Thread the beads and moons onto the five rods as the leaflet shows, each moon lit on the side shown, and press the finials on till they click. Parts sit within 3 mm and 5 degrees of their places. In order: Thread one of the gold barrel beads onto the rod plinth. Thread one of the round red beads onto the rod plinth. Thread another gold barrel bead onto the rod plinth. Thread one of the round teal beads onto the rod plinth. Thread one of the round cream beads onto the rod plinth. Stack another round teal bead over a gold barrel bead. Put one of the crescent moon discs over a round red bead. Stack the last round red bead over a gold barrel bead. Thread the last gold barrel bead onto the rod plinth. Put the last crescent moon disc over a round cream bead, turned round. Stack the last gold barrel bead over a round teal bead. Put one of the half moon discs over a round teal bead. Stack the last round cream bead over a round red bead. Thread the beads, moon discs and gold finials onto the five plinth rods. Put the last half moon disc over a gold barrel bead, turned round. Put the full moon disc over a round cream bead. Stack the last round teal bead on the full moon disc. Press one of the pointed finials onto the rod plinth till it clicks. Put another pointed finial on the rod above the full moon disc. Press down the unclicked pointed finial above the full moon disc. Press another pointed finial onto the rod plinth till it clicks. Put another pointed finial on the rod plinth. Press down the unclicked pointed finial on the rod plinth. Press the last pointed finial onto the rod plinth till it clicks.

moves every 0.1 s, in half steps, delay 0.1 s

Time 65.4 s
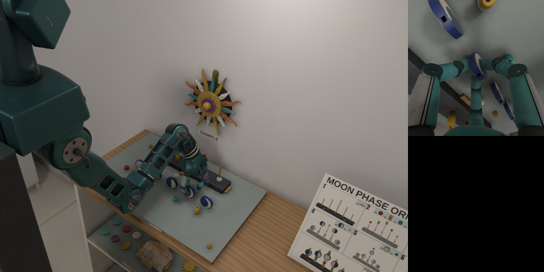C536 R504725479495600493400496507019t500482651i516509652m486508651e453694436

Rt500503499i494497498m505497498
Rt500505497i491495495m507496496
R500494500m507496496
R500486500t500505498i490494496m507496497
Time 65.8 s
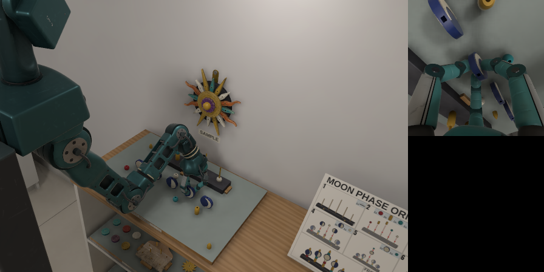C536 R504725479495600493400496507014t500485651i515509652m488507651e453694436

R500482500m507496497
R500482500
R500482500i490494495
R500484500
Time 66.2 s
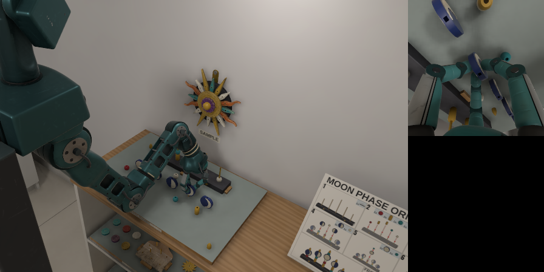C536 R504722479495600493400496507013t500486651i515509653m489506650e454693437

R500490500
R500496500
hold
hold
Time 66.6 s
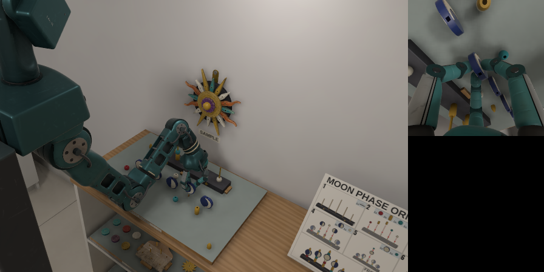C536 R504720479495600493400496507013t500486651i515509653m489506650e454693438

R495484512t500505498i488493494m507496496
R489468527500500498500t500509496i484491490m512493493
R475460553502498496500i483490490
R462460574502498496500t500508496m512493493
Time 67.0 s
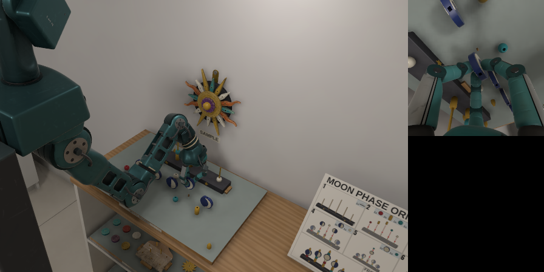C536 R502715483496600494400497507010t500489650i516509652m491505650e455691440

R452462584502498496500
R446464583m510494493
R444466583504500498500t500505497i483490490m510494494
R442466581506500498500
